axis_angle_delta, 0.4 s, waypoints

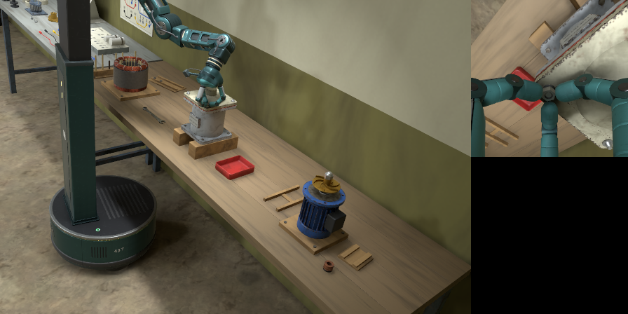R 286 -456 226, 1 1 -100, 88 47 1, 16, tips 0 -17 136, 14 8 136, -13 8 136. Base. Camera -478 -1921 986, 46 73 -51, 88 -46 13

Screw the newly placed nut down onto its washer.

position: -0.1 0.1 0.0; rotation: -0.01 -0.01 1.00 51.7; gripper: 1.7; thumb: 0.0 0.0 0.0; index: 0.0 0.0 0.0; middle: -0.1 0.1 0.0
base: 0.0 0.0 0.0
